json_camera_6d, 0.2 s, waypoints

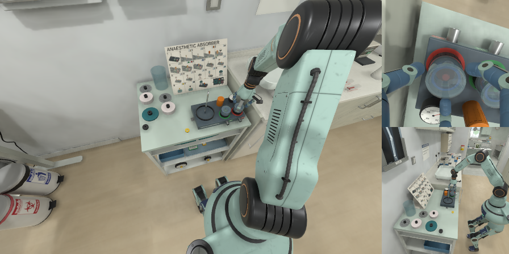R 293 -128 765, -1 53 85, -100 1 -1, 65, tips 0 -40 147, 35 20 147, -35 20 147. Base. Head -20 59. Camera 681, 0 -52 -86
{"arm": {"position": [0.293, -0.128, 0.765], "rotation": [0.015, 0.850, -0.526, -1.000, 0.009, -0.013], "gripper": 0.065, "thumb": [0.000, -0.040, 0.147], "index": [0.035, 0.020, 0.147], "middle": [-0.035, 0.020, 0.147]}, "base": [0.000, 0.000, 0.000], "head": [-0.352, 1.027]}

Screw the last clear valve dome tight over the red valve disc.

{"arm": {"position": [0.293, -0.127, 0.768], "rotation": [0.498, 0.737, -0.458, -0.867, 0.422, -0.263], "gripper": 0.065, "thumb": [0.000, -0.041, 0.147], "index": [0.036, 0.020, 0.147], "middle": [-0.035, 0.020, 0.147]}, "base": [0.000, 0.000, 0.000], "head": [-0.352, 1.027]}
